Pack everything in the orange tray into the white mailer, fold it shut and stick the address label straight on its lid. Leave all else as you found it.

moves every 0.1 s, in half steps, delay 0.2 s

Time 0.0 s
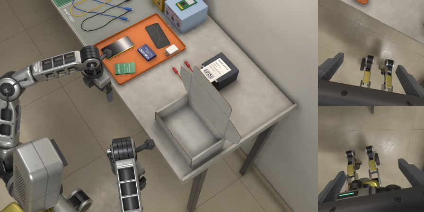C562 R479803344500600500572500431110e488777279 L447822434500600500572500431110e379783415

hold
R500496500 L500496500
R500488500e500488500 L500488500e500488500
R500476500e500474500 L500474500e500474500
R500464500e500462500 L500464500e500462500
R500454500e499458502 L500454500e501458498
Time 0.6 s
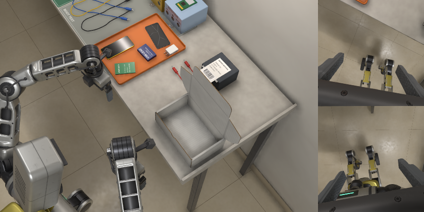C562 R479801344500600500572500431110e488776279 L447820434500600500572500431110e379782415

R500448500e498456503 L500448500e504456498
R500454500e499458502 L500452500e501458498
R500458500e500460500 L500460500e500460500
R500460500e500460500 L500462500e500460500
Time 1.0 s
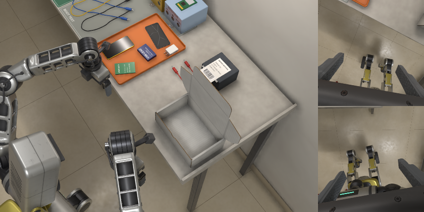C562 R479791344500600500572500431110e488767279 L446809434500600500572500431110e379773415

R500460500e500460500 L500460500e500460500
R500462500e501460498 L500462500e499460502
R500462500e501460498 L500462500e499460502
R500460500e500460500 L500460500e500460500
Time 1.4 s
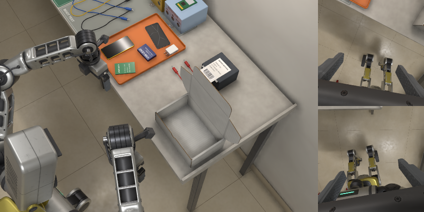C562 R479782344500600500572500431110e488758279 L446801434500600500572500431110e379764415

R500460500e500460500 L500460500e500460500
R500458500e500460500 L500458500e500460500
R500460500e500460500 L500460500e500460500
R500462500e500460500 L500462500e500460500
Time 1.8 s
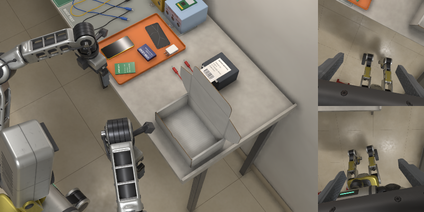C562 R479773344500600500572500431110e488750279 L447792434500600500572500431110e379756415

R500462500e501460498 L500462500e500460500
R500464500e501460498 L500464500e499460502
R500472500e503462495 L500472500e496460502
R500484500e502476497 L500484500e498476503
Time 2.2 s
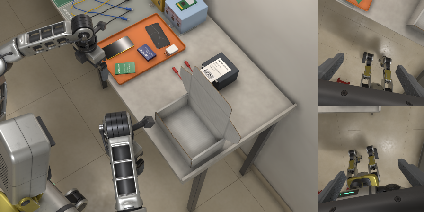C562 R479764344500600500572500431110e488739279 L447782434500600500572500431110e379745415

Le499492502
hold
hold
hold
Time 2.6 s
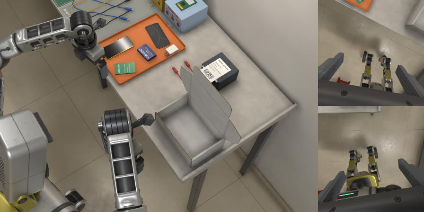C562 R479762344500600500572500431110e488736279 L446781434500600500572500431110e379742415

R475514541519508525500e532524507 L533514486483480474500
R451528580537518549500e561546510 L567526473467460449500e460538545
R442520589540524563500e563552506 L577518468454450443500e451546551
R440498578535526567500 L570498465446448447500e452538540
R442478565529528568500 L561476464443448452500e454532529
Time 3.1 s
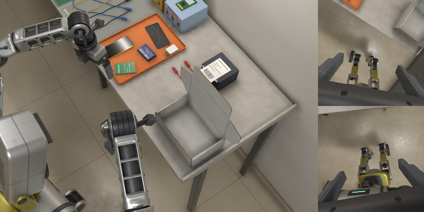C562 R474765353484598514566521428110e494740280 L453783431519598490579479443110e375745420

R449464557525530570500 L553462468438450456500e456530523
R460452553520530571500 L546450475433452460500
R471444546514530572500 L537442484430452465500
R483436539511530573500 L528434495429456469500
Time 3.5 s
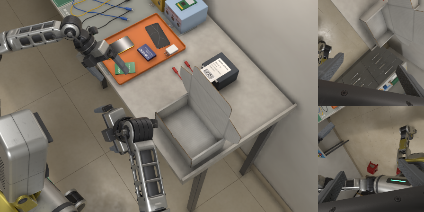C562 R462762368446574541530562427110e502748279 L467780423558575468577436492110e365752427

R497432534509530573500 L519432503427458472500
R512430529503528574500e516528484 L511430512424462473500
R521430526500526575500 L504430522423464475500
R533434522497524573500 L497434534421466478500
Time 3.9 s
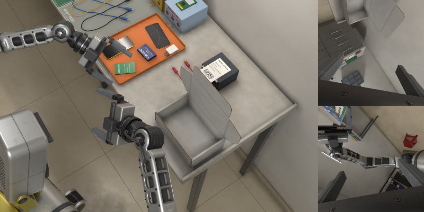C562 R458749376428534561476570433110e508756277 L473766422584539463554433552110e357759430

R546436521495524572500 L492438540420468480500e469522503
R557444519494524573500 L485444548420470480500e469522503
R564450516493522575500 L480450554420472480500e472526505
R572460515491520574500 L475460563420474480500e474532507
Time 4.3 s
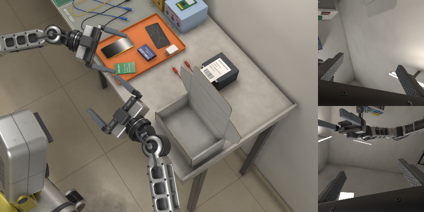C562 R465734382433496574432543440110e510762274 L473752428597504474526471592110e350764432

R579470515490520573500 L471472568417476480500
R586480512489520574500 L466482571417476480500
R588492509487518573500 L464492572419476481500
R591504508486518575500 L461504572419478481500e484544509
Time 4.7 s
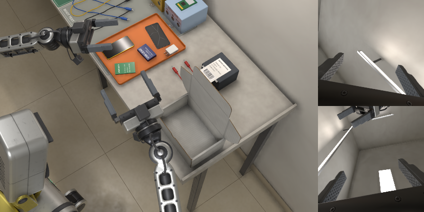C562 R481725385456470584412494452110e513768272 L468743441598481499506529595110e344771433

R589514507486518575500 L459516571417478480500e486542507
R588530506484516574500e515546503 L456530572417476480500e484534502
R581536502484516566500 L458534563423478482500
R552526499489510541500 L473526537452486489500
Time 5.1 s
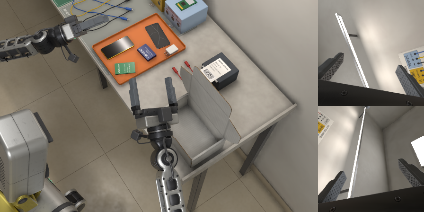C562 R500726387488463592425443467110e516776271 L460744457593477530500580560110e340779434

R517508500497504515500 L489510512
L499500502
hold
hold
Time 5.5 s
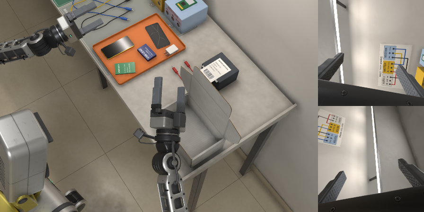C562 R511731387506469595446419477110e517781271 L453749466587484547503596527110e338782434

hold
hold
L501498498
hold
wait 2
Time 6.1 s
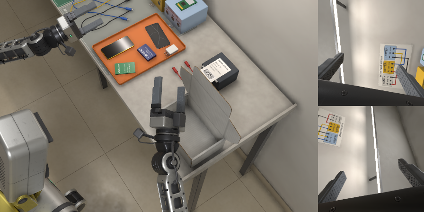C562 R511731387506469595446419477110e517781271 L454749466587484547503596528110e338782434

R530528498492506530500 L480528523464488493500
R560556497483514561500 L458558544431478485500
R568576493480518573500 L447576546417472483500
R559584491480518573500 L447584536418470486500
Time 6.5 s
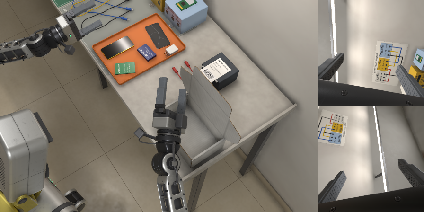C562 R517737387517477596464408484110e517783270 L449755470582492557507600503110e337784434

R548592486478518572500 L446592524419468489500
R537598481475518570500 L444598511419468489500
R523604477472518570500 L442604497419464491500
R510606471472518570500 L440606481421462495500e486502493
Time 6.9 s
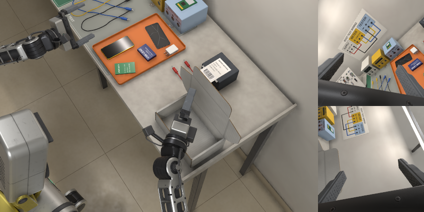C562 R527754384533502594510401499110e517785269 L439771476569521569520587454110e334785433

R495606465469516568500 L437606465421460500500e484498492
R482606459464516567500 L434602451421458502500
R468602452463516566500 L430598436424458509500
R456600444461516565500e495496489 L424592423424456516500
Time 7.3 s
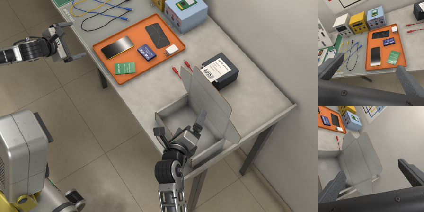C562 R528776377533541585559421515110e516786266 L426794470551559562541547422110e331787431

R444590436458514563500 L420578408425456522500
R434578429454512561500 L415564397428458528500
R424568420451510559500 L411546389432460536500
R424554420451506551500 L415530394440466539500
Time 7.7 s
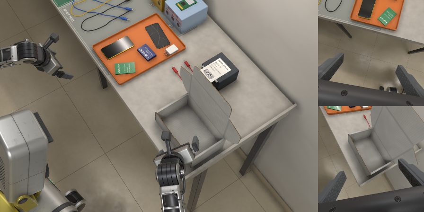C562 R518797365514575564590464523110e515786264 L409813452525591532564509424110e328788430

R451528448469502532500 L447512433463480526500
R482508483 L480502477486492510500
R497502501498500503500
R501500503 L502500501
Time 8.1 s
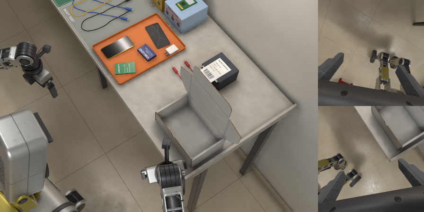C562 R505806351490590541597500524110e515786263 L394818435500600501577500437110e327789429

hold
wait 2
L502502501
L502504501
hold
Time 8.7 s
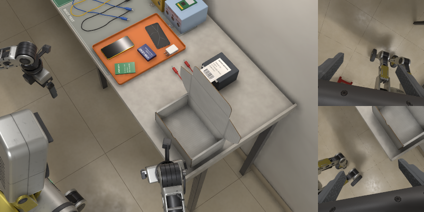C562 R505806351489591541597500524110e515786263 L394818435500600500578500437110e327789430

hold
hold
B503500498
B512500491
B525500481
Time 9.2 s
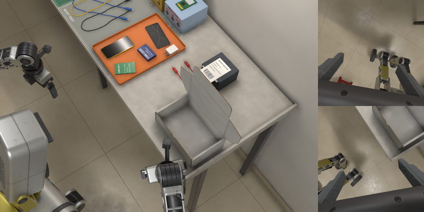C562 R505806351490591541597500524110e515786263 L394819435500600500578500437110e327789430

B539499471
R504502501 B549498464
L503500502 B557498458
B561498454
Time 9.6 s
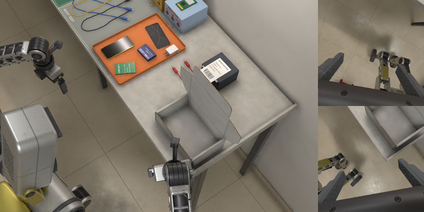C562 R513806353492591542598500519110e519786264 L407818442500600501574500433110e340789440

B563497453
B562497454
L501500498 B557497457
B550498462
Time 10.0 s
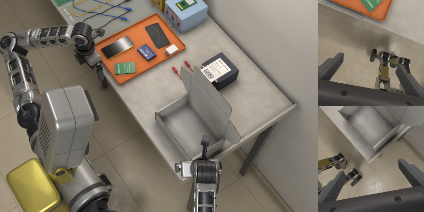C562 R536806354497591542600500506110e530786266 L443819457500600500565500424110e376789464

B540499470
B528500479
R497500501 B514500489
L494498498
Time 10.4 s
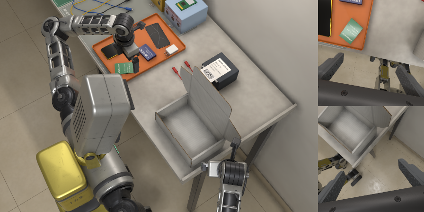C562 R557806353502591542600501493110e540786266 L478819467500600500555500416110e413789483

hold
hold
hold
hold
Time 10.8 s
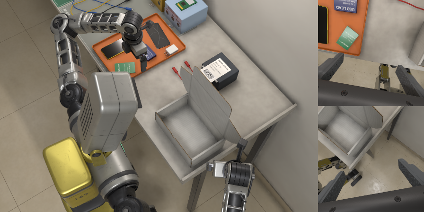C562 R558806353503591542600500492110e540786266 L480818467500600500554500416110e414789483

hold
L480520537500500500496
L460542574500500500493
L450550589
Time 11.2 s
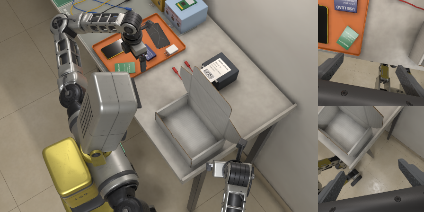C562 R559806353503591542600500492110e540786266 L479819468500600501553500415110e412790483

L451550587500500500496
L454550587
L452548589500498500497
L451548587
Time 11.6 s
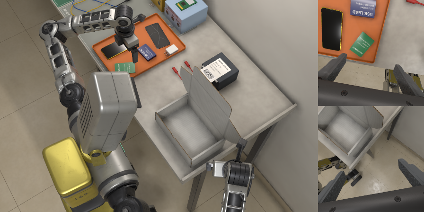C562 R559806353503591542600500492110e540786266 L470828484500600500554500416099e402795479

L452550586502500501496
L454548587
L457544582
L473528551
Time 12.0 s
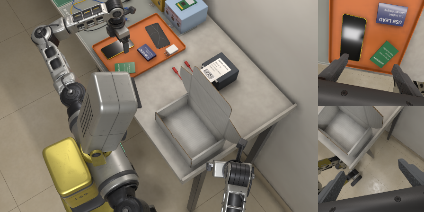C562 R559806353503591542600500492110e540786266 L460839503500600500554500416092e395797476

L490510518
hold
hold
hold
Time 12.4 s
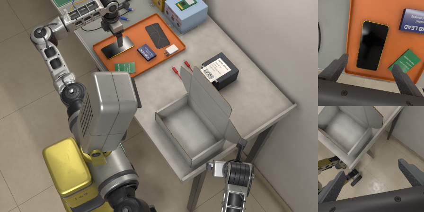C562 R559806353503591542600500492110e540786266 L454845515500600500554500416092e394797475

hold
L501498498
hold
hold
hold
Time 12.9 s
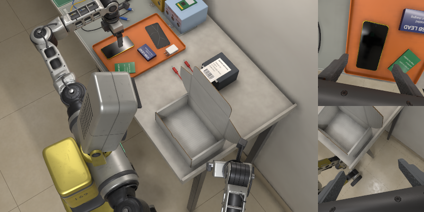C562 R559806353503591542600500492110e540786266 L454845515500600500554500416092e394797475

L502534504498498499500
L504568508
L504578508500498500500
L505568503
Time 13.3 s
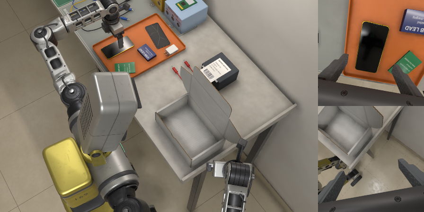C562 R559806353503591542600500492110e541786266 L454850515500600500555500417092e394797475

L502554501
L502540501
L500522500
hold
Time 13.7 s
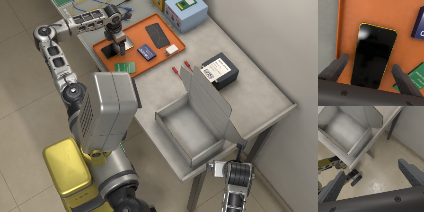C562 R559806353503591542600500492110e540786266 L455864516500600500555500417092e396797477

hold
L498502499500498500477
hold
hold
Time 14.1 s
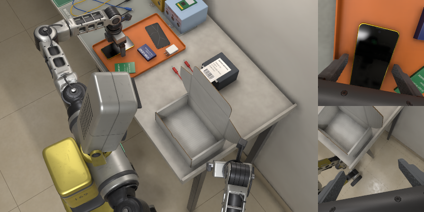C562 R559806353503591542600500492110e540786266 L455865516500600500556500417089e396797477

hold
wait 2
L500458500500504500494
L501412498500510500500
L509392487500514500500
